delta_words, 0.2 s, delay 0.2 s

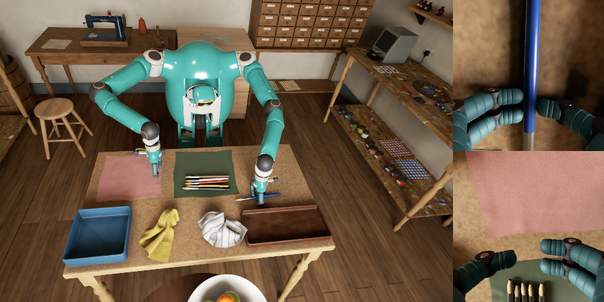R -250 915 806, 0 100 0, -13 0 99, 24, tips 0 -21 130, 12 20 131, -12 20 131. L 207 1001 744, -1 100 -1, 19 0 -98, 13, tips 0 16 130, 12 -14 131, -12 -13 131. Base. Camera 1000, 5 69 72, 100 -7 0

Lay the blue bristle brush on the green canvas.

R near 1 open 1t500500500i500500500m500500500 L right 1 down 2 tipaway 0 close 13t500497498i500502499m500502499 B500500500
